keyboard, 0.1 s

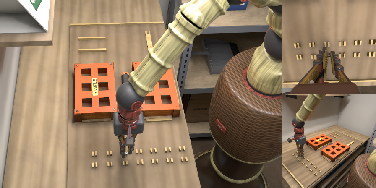R 12 1138 736, -1 100 0, 99 1 10, 8. Base. Camera 1208, 4 75 66, 100 -5 0

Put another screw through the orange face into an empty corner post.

> d1 r6 w1 x8
